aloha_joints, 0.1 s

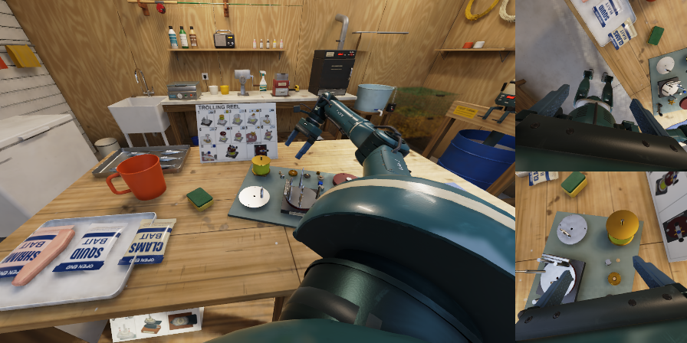R joints 57 79 -38 47 -74 99 -85, 409 -628 162, 30 46 -84, 81 -58 -3, 110. L joints 160 3 -121 62 -20 108 -130, 352 19 512, 0 0 -100, 0 -100 0, 110. Torso joints 445. Base. Head -47 35. Camera 89 -65 490, 55 -60 -57, -74 -68 0
[2.785, 0.055, -2.117, 1.082, -0.350, 1.893, -2.267, 1.00, 0.990, 1.376, -0.667, 0.814, -1.293, 1.736, -1.477, 1.00, 0.445, 0.000, 0.000, 0.000, -0.828, 0.609]

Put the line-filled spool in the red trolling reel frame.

[2.785, 0.056, -2.117, 1.084, -0.350, 1.893, -2.267, 1.00, 1.160, 1.239, -0.848, 0.747, -1.444, 1.732, -1.342, 1.00, 0.445, 0.000, 0.000, 0.000, -0.828, 0.609]
